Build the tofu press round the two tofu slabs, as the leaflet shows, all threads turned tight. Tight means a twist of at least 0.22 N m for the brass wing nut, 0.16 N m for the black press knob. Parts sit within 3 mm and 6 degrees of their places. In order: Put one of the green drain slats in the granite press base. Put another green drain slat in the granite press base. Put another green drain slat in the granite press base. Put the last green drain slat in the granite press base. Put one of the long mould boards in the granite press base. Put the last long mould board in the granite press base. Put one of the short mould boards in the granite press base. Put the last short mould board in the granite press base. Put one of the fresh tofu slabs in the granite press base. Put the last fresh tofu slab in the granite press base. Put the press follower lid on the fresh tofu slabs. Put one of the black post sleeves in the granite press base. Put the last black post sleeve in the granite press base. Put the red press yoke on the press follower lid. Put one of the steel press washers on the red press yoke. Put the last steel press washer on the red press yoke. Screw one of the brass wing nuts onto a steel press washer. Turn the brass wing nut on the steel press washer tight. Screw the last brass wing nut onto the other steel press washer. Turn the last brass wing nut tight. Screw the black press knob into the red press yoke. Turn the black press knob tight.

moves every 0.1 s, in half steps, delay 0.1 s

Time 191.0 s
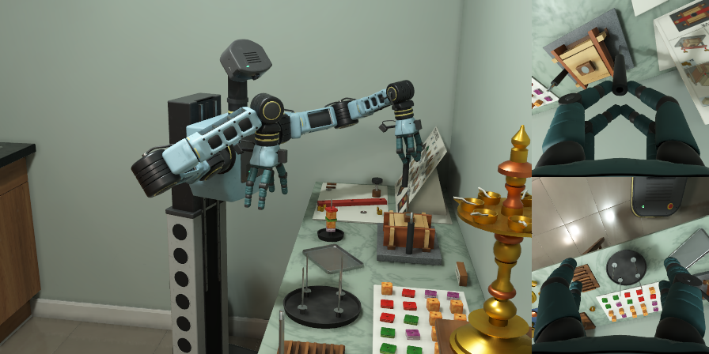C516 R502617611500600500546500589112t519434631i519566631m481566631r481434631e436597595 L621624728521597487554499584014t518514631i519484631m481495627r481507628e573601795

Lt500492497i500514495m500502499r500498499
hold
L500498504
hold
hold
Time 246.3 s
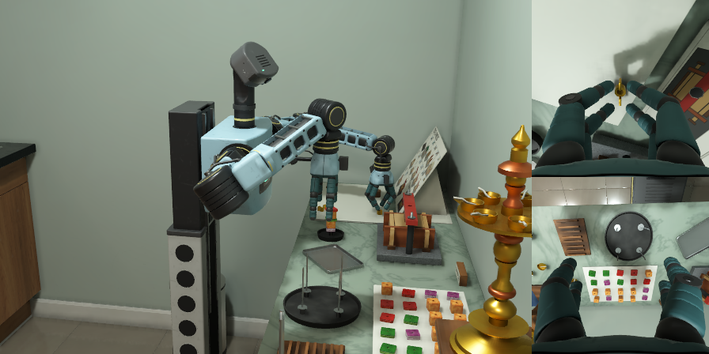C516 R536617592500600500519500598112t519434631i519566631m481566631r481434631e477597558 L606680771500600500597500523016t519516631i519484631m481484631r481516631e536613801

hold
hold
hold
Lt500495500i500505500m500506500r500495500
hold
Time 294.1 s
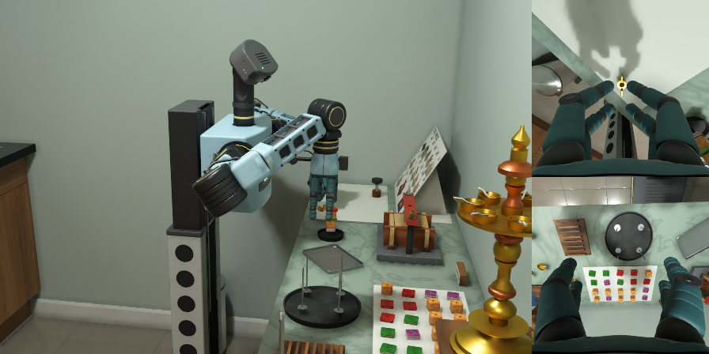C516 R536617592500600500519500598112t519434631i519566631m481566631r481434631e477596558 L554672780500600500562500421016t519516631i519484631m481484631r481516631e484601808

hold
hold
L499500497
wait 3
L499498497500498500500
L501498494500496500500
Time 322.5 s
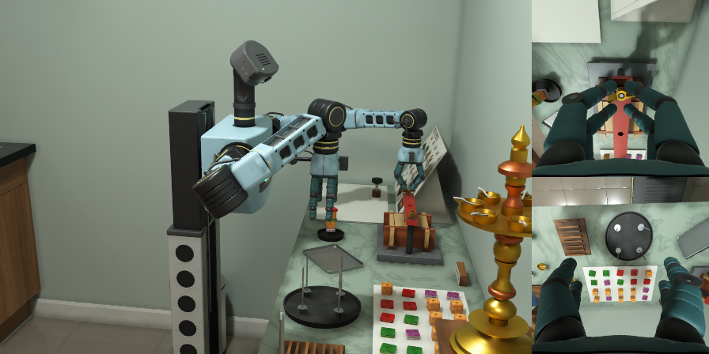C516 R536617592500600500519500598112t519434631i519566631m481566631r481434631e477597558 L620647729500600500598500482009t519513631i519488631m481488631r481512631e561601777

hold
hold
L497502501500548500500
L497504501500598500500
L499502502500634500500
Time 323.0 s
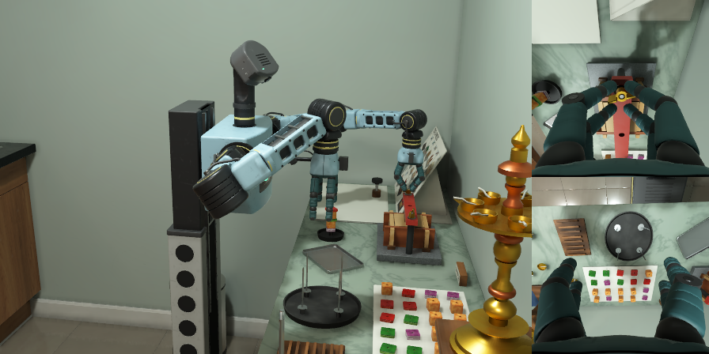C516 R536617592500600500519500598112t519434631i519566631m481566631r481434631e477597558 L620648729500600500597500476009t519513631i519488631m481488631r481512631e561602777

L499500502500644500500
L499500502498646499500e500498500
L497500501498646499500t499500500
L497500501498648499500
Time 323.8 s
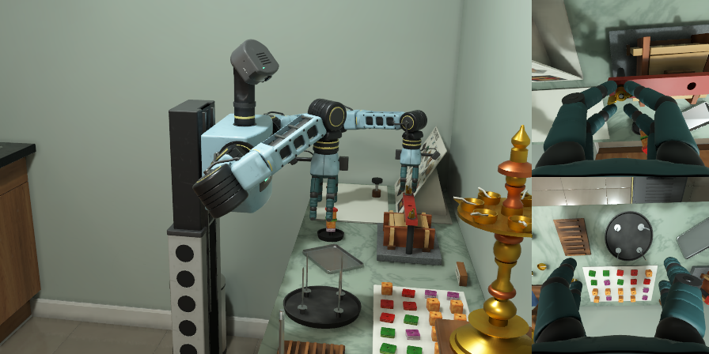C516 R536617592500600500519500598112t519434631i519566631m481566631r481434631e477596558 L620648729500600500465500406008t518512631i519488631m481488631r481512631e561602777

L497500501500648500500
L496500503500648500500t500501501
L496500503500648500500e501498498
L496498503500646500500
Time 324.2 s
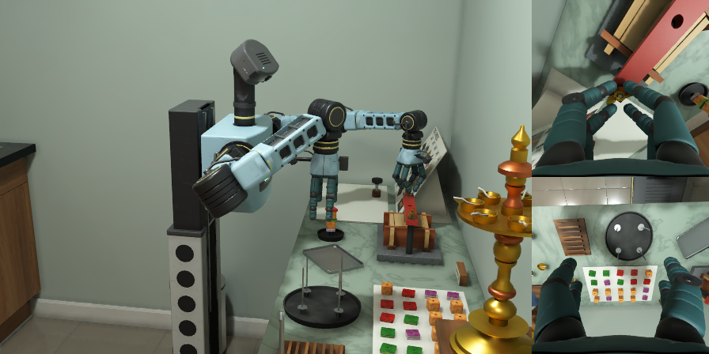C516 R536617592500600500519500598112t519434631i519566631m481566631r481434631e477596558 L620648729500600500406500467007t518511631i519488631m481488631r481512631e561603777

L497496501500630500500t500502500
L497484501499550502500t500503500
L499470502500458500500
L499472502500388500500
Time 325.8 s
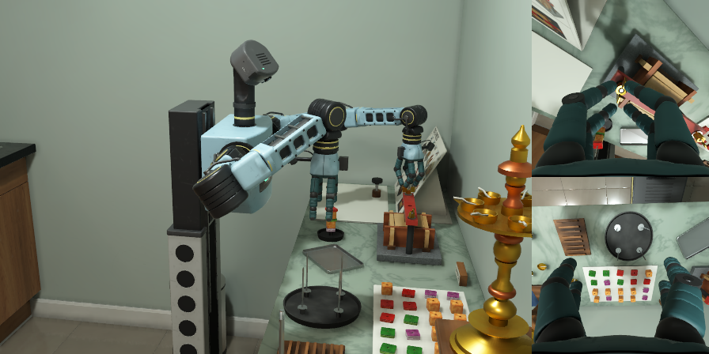C516 R536617592500600500519500598112t519434631i519566631m481566631r481434631e477596558 L620644729500600500551500414009t519513631i519488631m481488631r481512631e561601777

L497500501500360500500
L497514501500404500500
L499526502500460500500
L499526502500536500500
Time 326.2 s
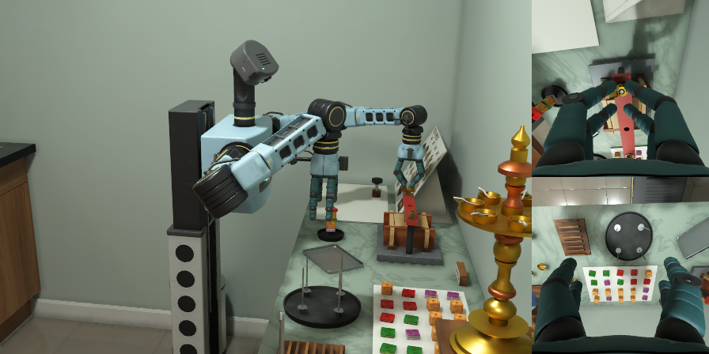C516 R536617592500600500519500598112t519434631i519566631m481566631r481434631e477596558 L620645729500600500597500476009t519513631i519488631m481488631r481512631e561600777

L497516501500594500500
L497506501500630500500
L497502501500644500500
L497500501500646500500
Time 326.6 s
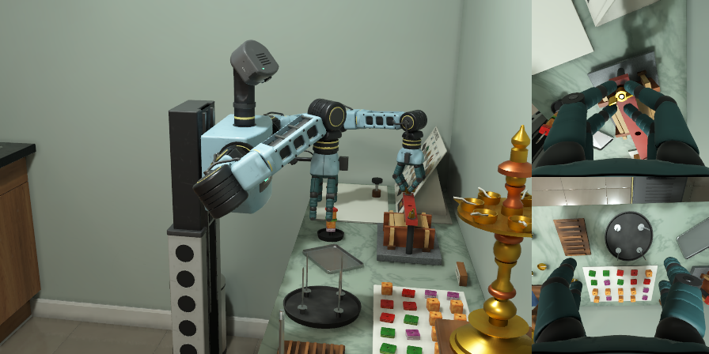C516 R536617592500600500519500598112t519434631i519566631m481566631r481434631e477596558 L620648729500600500581500442009t519513631i519488631m481488631r481512631e561602777

L497500501498648499500e500498500
L497500501498648499500
L497500501498648499500
L497500501500648500500
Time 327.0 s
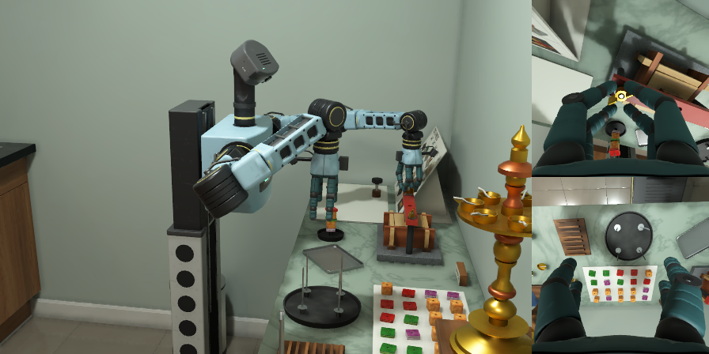C516 R536617592500600500519500598112t519434631i519566631m481566631r481434631e477596558 L620648729500600500508500400008t519512631i519488631m481488631r481512631e561602777

L497500501500646500500
L497498501500646500500
L497498501500648500500
L496500503500648500500e501498498
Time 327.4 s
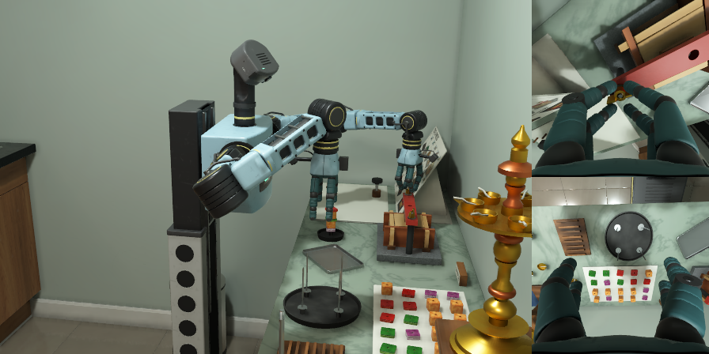C516 R536617592500600500519500598112t519434631i519566631m481566631r481434631e477596558 L620649729500600500429500430008t519512631i519488631m481488631r481512631e561602777

L496500503500648500500
L496500503500646500500t500502500
L499498502498638499500
L499498502500598500500
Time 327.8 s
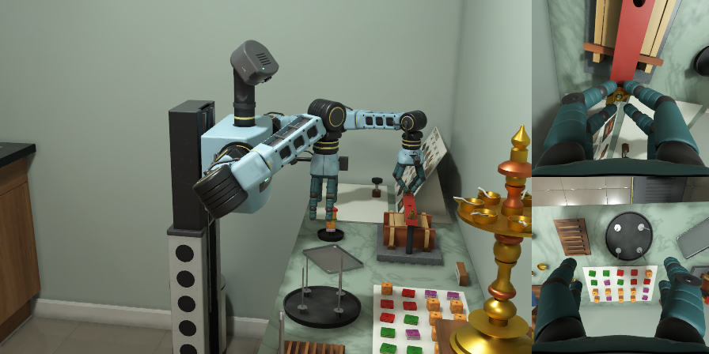C516 R536617592500600500519500598112t519434631i519566631m481566631r481434631e477597558 L620649728500600500400500510008t519512631i519488631m481488631r481512631e561602777

L499498502500552500500t499501500
L497498501500518500500
hold
hold
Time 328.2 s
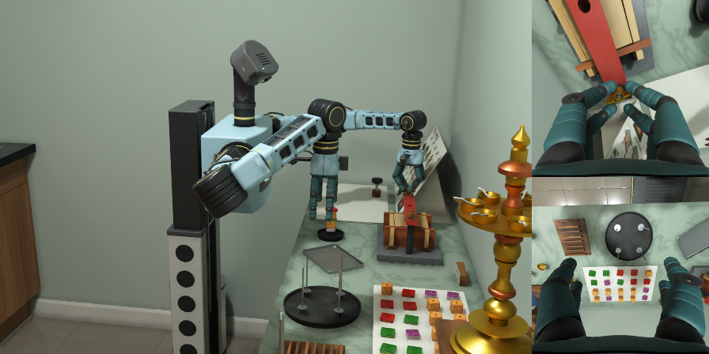C516 R536617592500600500519500598112t519434631i519566631m481566631r481434631e477596558 L620649729500600500414500551009t518513631i519488631m481488631r481512631e561602777

hold
L499484502500452500500
L499470502500402500500
L499470502500366500500e504486493
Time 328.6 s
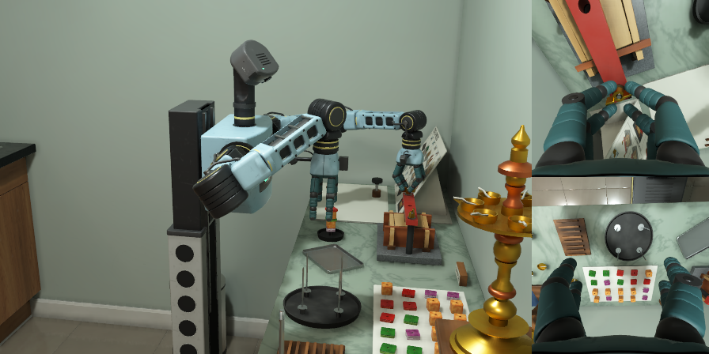C516 R536617592500600500519500598112t519434631i519566631m481566631r481434631e477596558 L620648729500600500411500546009t518513631i519488631m481488631r481512631e561602777

L497482501500354500500t501499500e503490495
L497494501500352500500e502494497
L497500501500352500500
L497500501500352500500
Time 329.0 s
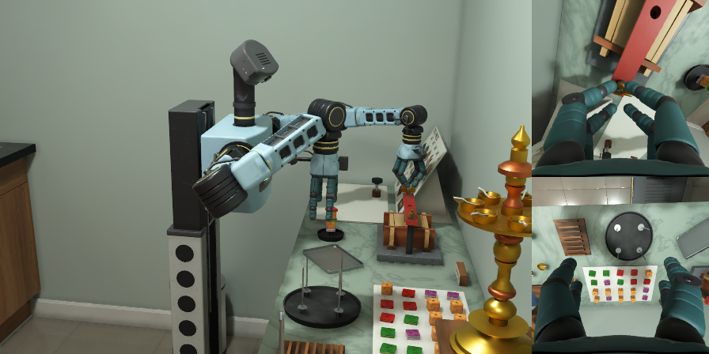C516 R536617592500600500519500598112t519434631i519566631m481566631r481434631e477596558 L620644729500600500406500466009t519513631i519488631m481488631r481512631e561601777

L497498501500352500500
L497498501500352500500
L499498502501352498500e501494498
L499500502501352498500
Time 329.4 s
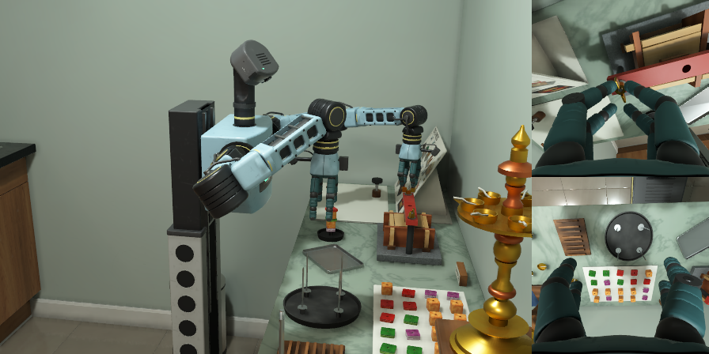C516 R536617592500600500519500598112t519434631i519566631m481566631r481434631e477596558 L620644729500600500466500406008t519512631i519488631m481488631r481512631e561601777

L497500501501352498500
L497500501500352500500
L497498501500352500500
L499498502500352500500
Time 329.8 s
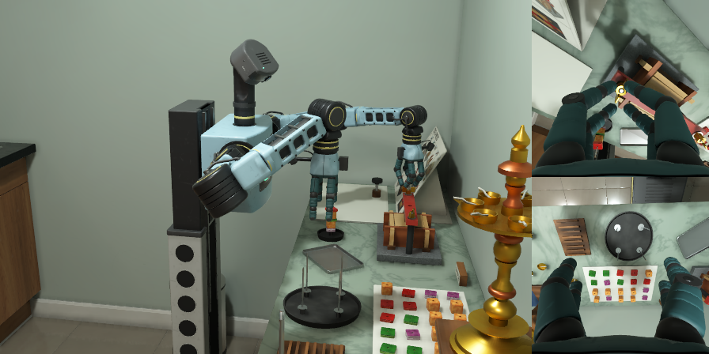C516 R536617592500600500519500598112t519434631i519566631m481566631r481434631e477596558 L620644729500600500551500414008t519512631i519488631m481488631r481512631e561600777

L497502501500360500500
L497514501500404500500
L497526501500462500500
L499526502500536500500e501500498
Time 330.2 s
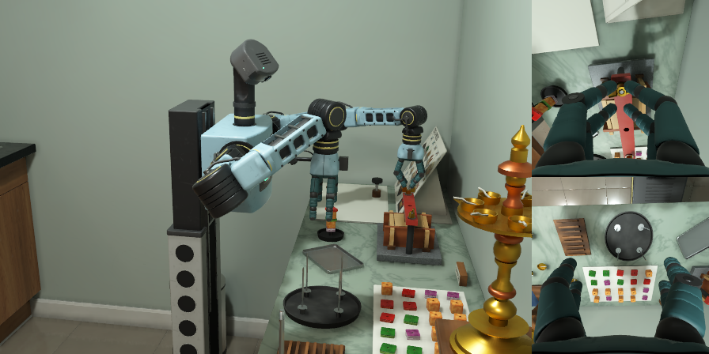C516 R536617592500600500519500598112t519434631i519566631m481566631r481434631e477596558 L620645729500600500597500477008t519512631i519488631m481488631r481512631e561601777

L499516502500594500500
L499506502500630500500
L497500501500644500500
L497500501500646500500
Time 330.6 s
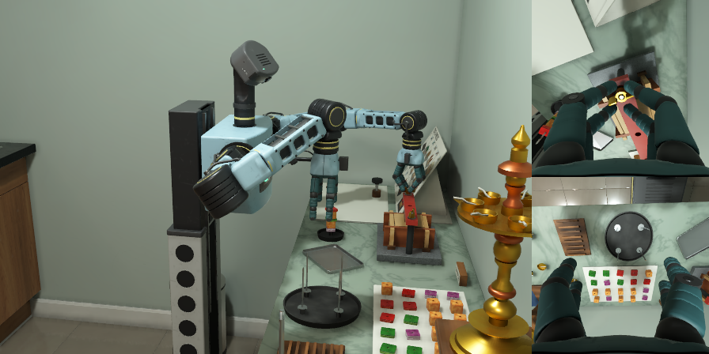C516 R536617592500600500519500598112t519434631i519566631m481566631r481434631e477597558 L620649729500600500581500442008t519512631i519488631m481488631r481512631e561601777

L497500501498648499500
L497500501498648499500
L497500501498648499500
L497498501500646500500
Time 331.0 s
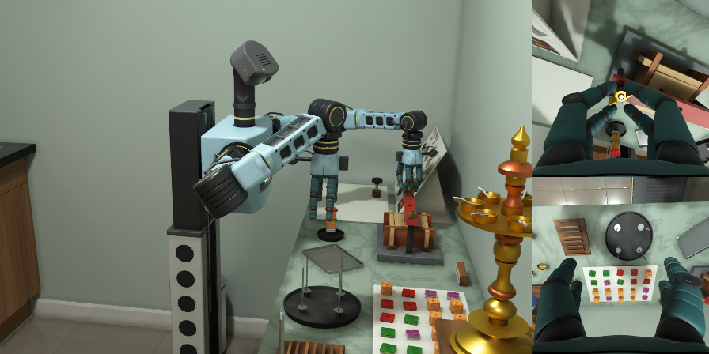C516 R536617592500600500519500598112t519434631i519566631m481566631r481434631e477597558 L620649729500600500508500400008t519512631i519488631m481488631r481512631e561602777

L496498503500646500500t499501501
L497498501500646500500
L497498501500648500500e502494497
L497500501500648500500
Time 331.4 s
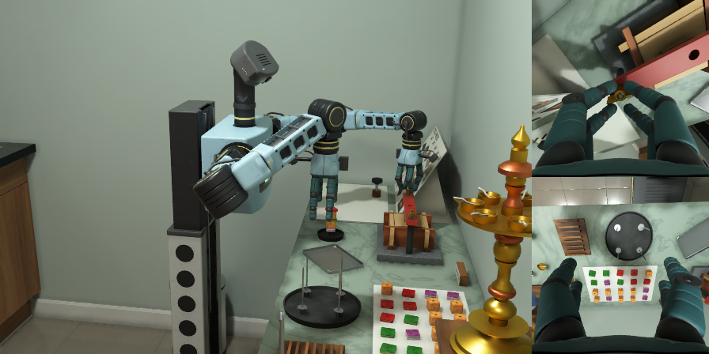C516 R536617592500600500519500598112t519434631i519566631m481566631r481434631e477597558 L620649729500600500429500430008t519512631i519488631m481488631r481512631e561602777

L496500503500648500500
L496500503500648500500t500502500
L496496503500630500500
L499482502500550500500
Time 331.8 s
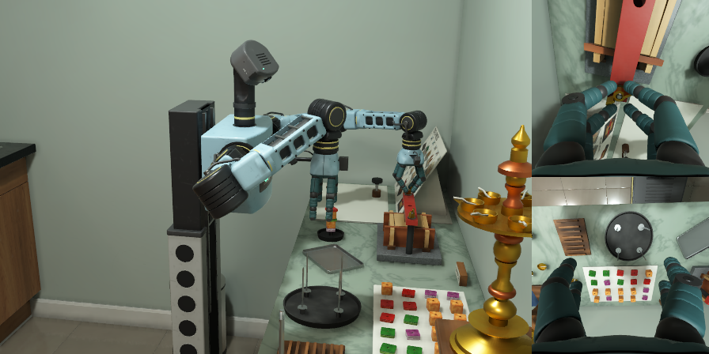C516 R536617592500600500519500598112t519434631i519566631m481566631r481434631e477597558 L620649728500600500400500510008t518512631i519488631m481488631r481512631e561602777

L499470502500456500500
L499472502500388500500
L497484501500360500500
L497494501500354500500t500499500
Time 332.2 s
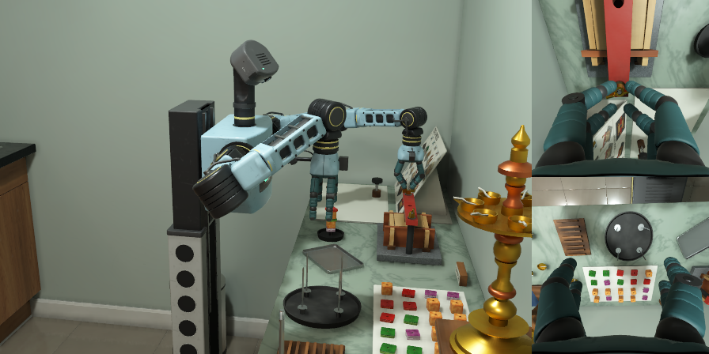C516 R536617592500600500519500598112t519434631i519566631m481566631r481434631e477597558 L620645729500600500400500509010t518514631i519488631m481488631r481512631e561601777

L497498501500352500500e502492497
L497500501500352500500
L497498501500352500500
L499498502501352498500
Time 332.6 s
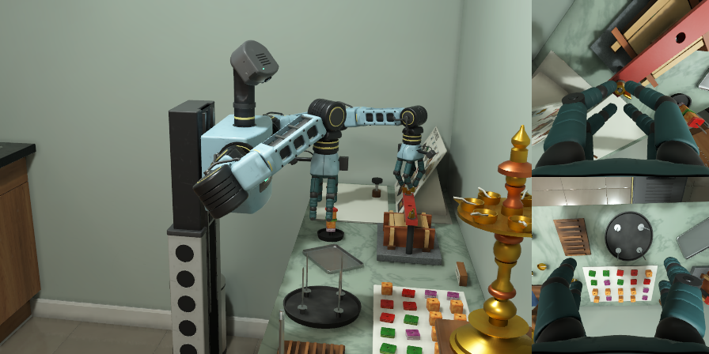C516 R536617592500600500519500598112t519434631i519566631m481566631r481434631e477597558 L620645729500600500429500430009t518513631i519488631m481488631r481512631e561600777

L499498502501352498500
L499500502501350498500
L497500501500350500500
L497500501500352500500
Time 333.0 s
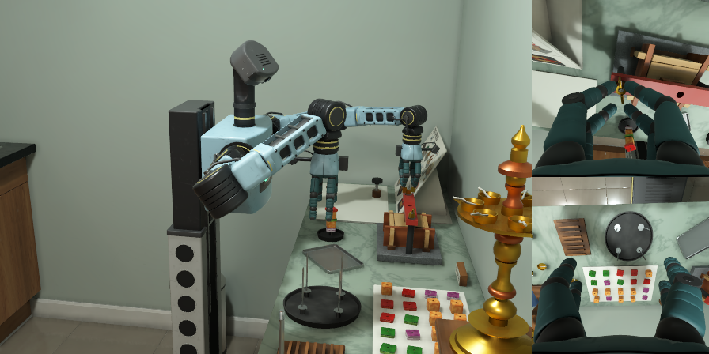C516 R536617592500600500519500598112t519434631i519566631m481566631r481434631e477597558 L620644729500600500509500400009t518513631i519488631m481488631r481512631e561600777

L497500501500352500500
L497498501500352500500e501494498
L497500501500360500500
L497512501500404500500
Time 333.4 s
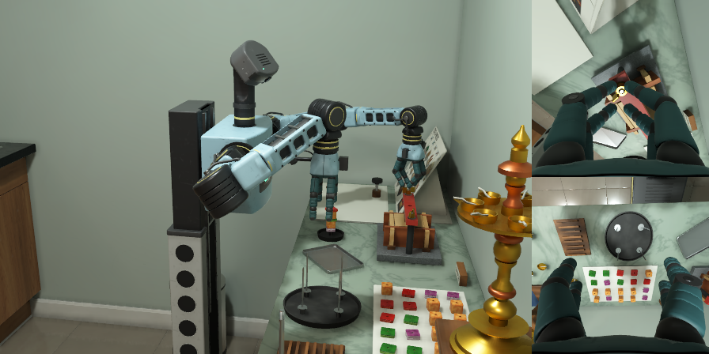C516 R536617592500600500519500598112t519434631i519566631m481566631r481434631e477597558 L620645729500600500583500444009t518513631i519488631m481488631r481512631e561600777

L499526502500454500500
L499524502
hold
L497504501
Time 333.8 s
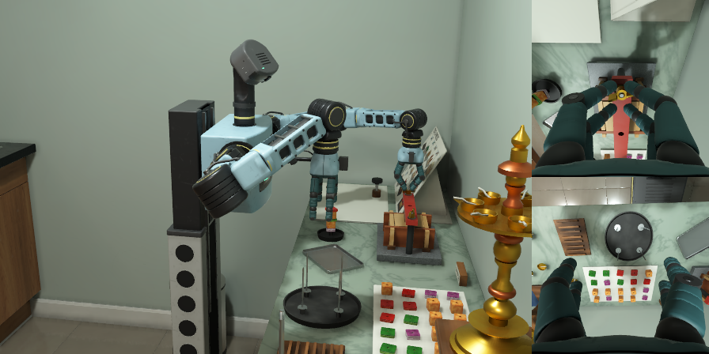C516 R536617592500600500519500598112t519434631i519566631m481566631r481434631e477596558 L620648729500600500598500482009t518513631i519488631m481488631r481512631e561601777

hold
hold
hold
L499500502500546500500
L499502502500594500500
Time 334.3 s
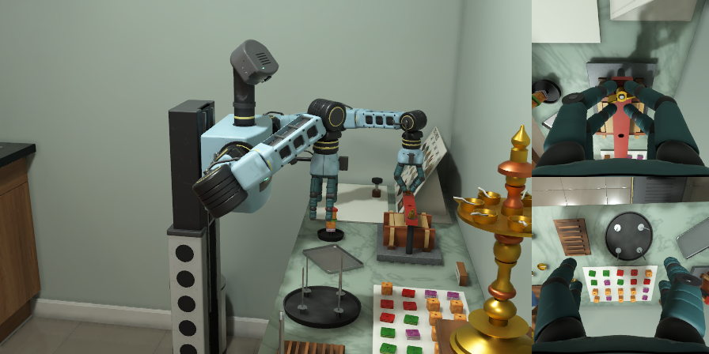C516 R536617592500600500519500598112t519434631i519566631m481566631r481434631e477596558 L620648729500600500598500482009t518513631i519488631m481488631r481512631e561601777

L497502501500628500500
L497502501500638500500
L497500501498640499500
L497500501498640499500
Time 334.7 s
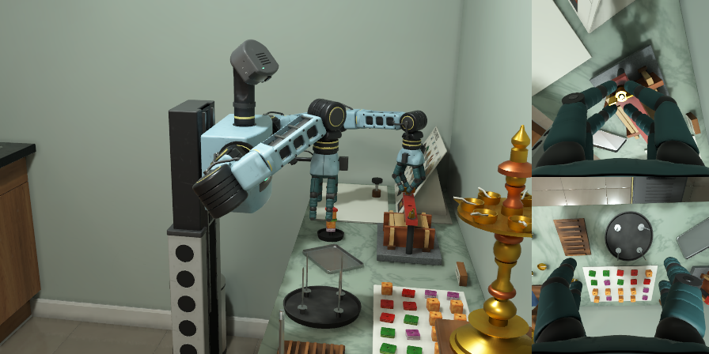C516 R536617592500600500519500598112t519434631i519566631m481566631r481434631e477596558 L620649729500600500569500428009t519513631i519488631m481488631r481512631e561601777

L497500501500640500500e497496501
L497500501500640500500
L497498501500640500500
L497498501500640500500
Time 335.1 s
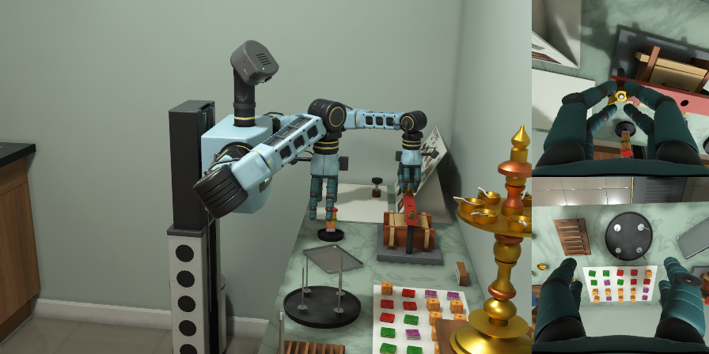C516 R536617592500600500519500598112t519434631i519566631m481566631r481434631e477597558 L620649729500600500493500400008t519512631i519488631m481488631r481512631e561601777

L497498501500642500500
L497500501500642500500
L497500501498642499500
L497500501498632499500
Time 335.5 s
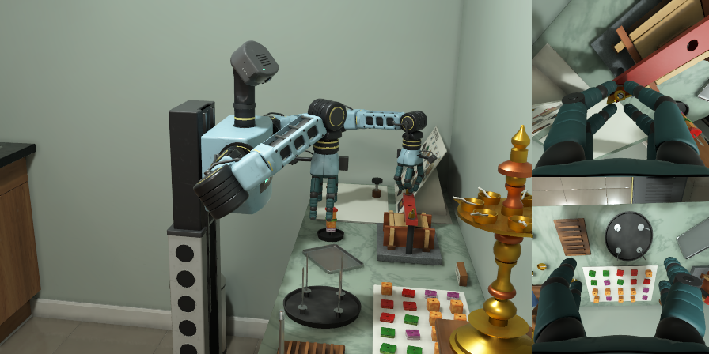C516 R536617592500600500519500598112t519434631i519566631m481566631r481434631e477597558 L620649729500600500421500439008t519512631i519488631m481488631r481512631e561602777

L496498503500594500500
Lt500502500
hold
L499498502500504500500
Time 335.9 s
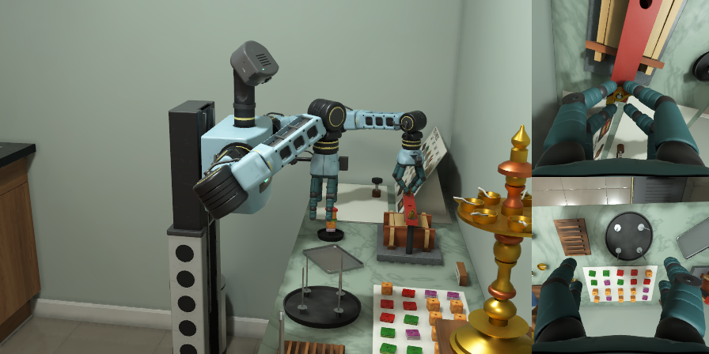C516 R536617592500600500519500598112t519434631i519566631m481566631r481434631e477597558 L620649728500600500400500495008t519512631i519488631m481488631r481512631e561602777

hold
hold
hold
L496484503500454500500t500506500i500495500m500495500r500505500e502488497
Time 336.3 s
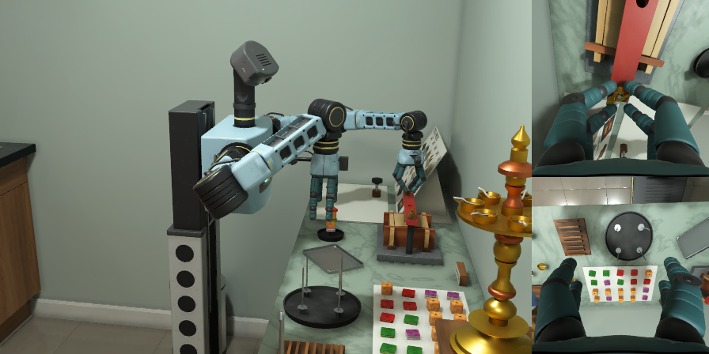C516 R536617592500600500519500598112t519434631i519566631m481566631r481434631e477597558 L620649728500600500400500497009t519513631i519488631m481488631r481512631e561602777

L496470503500408500500t500507500e503484495
L497470501500372500500e499484497
L497484501500362500500t500501500
L499494502500360500500t500498500
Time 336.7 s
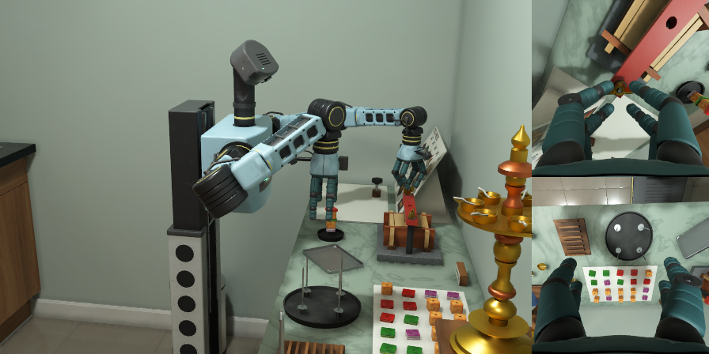C516 R536617592500600500519500598112t519434631i519566631m481566631r481434631e477596558 L620645729500600500415500447020t519519631i519483631m481483631r481517631e561600777

L499498502500360500500
L499498502501360498500
L497500501501360498500
L497500501501360498500
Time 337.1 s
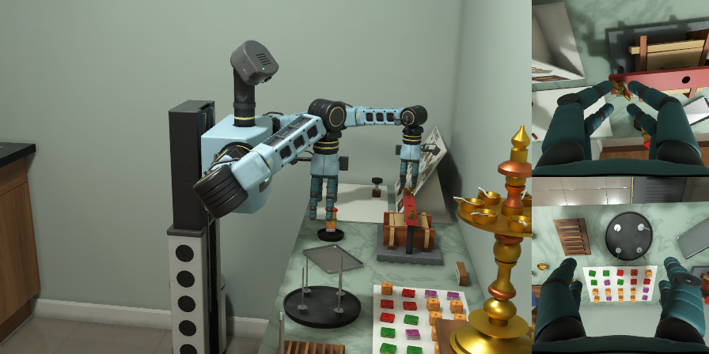C516 R536617592500600500519500598112t519434631i519566631m481566631r481434631e477597558 L620645729500600500482500402018t519517631i519483631m481483631r481517631e561600777

L497500501500368500500
L497506501500406500500
L497514501500450500500
L497522501e500500500
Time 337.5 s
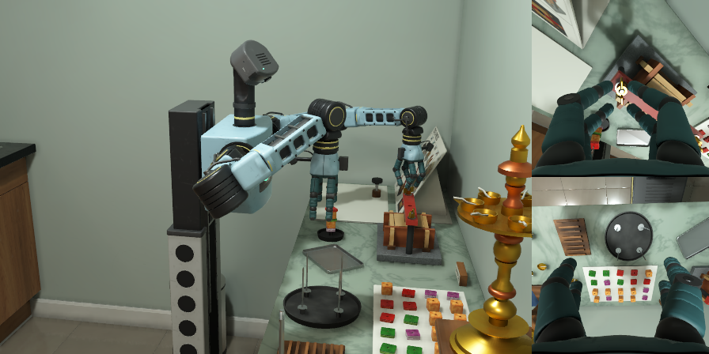C516 R536617592500600500519500598112t519434631i519566631m481566631r481434631e477597558 L620645729500600500549500413018t519517631i519483631m481483631r481517631e561600777

L497524501
L497518501
hold
hold
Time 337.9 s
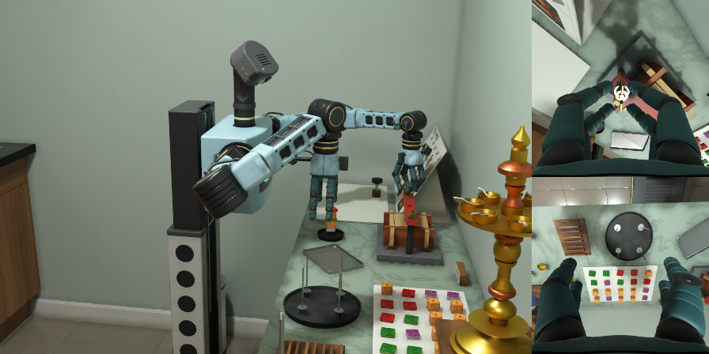C516 R536617592500600500519500598112t519434631i519566631m481566631r481434631e477597558 L620649729500600500552500415018t519517631i519483631m481483631r481517631e561601777

hold
hold
L499498502500512500500t500496500i500504500m500505500r500496500
L499498502500522500500
L499498502500530500500t500496500i500504500m500505500r500496500
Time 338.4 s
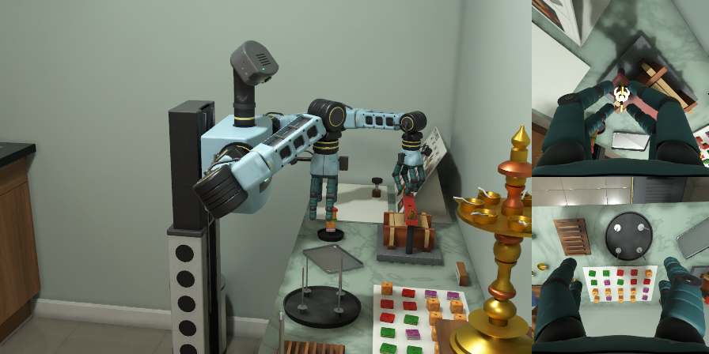C516 R536617592500600500519500598112t519434631i519566631m481566631r481434631e477597558 L620649729500600500549500413015t519515631i519484631m481485631r481516631e561601777

L497500501498532499500t500496500i500504500m500505500r500496500
L497500501498534499500t500496500i500504500m500505500r500496500
L497500501500538500500t500496500i500504500m500505500r500501500
L499498502500560500500t500496500i500504500m500505500
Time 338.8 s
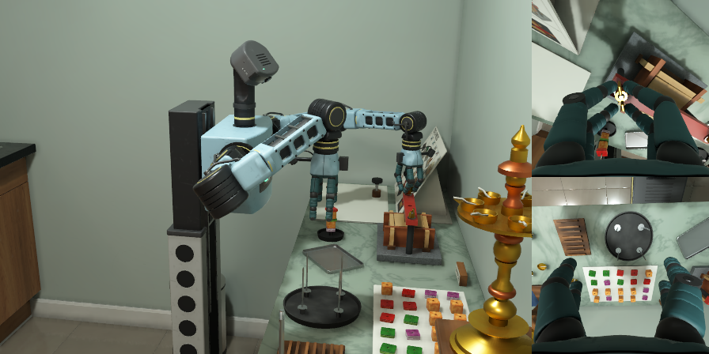C516 R536617592500600500519500598112t519434631i519566631m481566631r481434631e477597558 L620649729500600500532500405005t519510631i519489631m481490631r481513631e561601777

L499498502500584500500t500496500i500500501m500505500
L497500501500602500500t500496500i500499500r500499500
L497500501500610500500t500491495i500517492m500514492r500483493
L497500501500612500500t500483489i500532480m500527481r500468482
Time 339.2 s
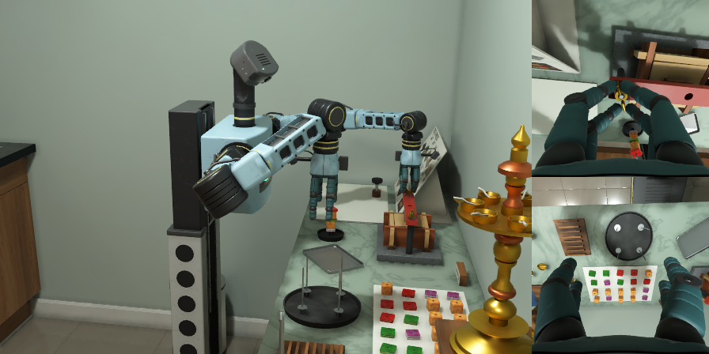C516 R536617592500600500519500598112t519434631i519566631m481566631r481434631e477597558 L620649729500600500483500401002t519506631i519488632m481496631r481515631e561601777

L497500501500610500500t500477483i500541468m500534470r500460471
L497498501500600500500i500539470m500533472r500462473
L497496501500590500500t499478485
L497496501500584500500
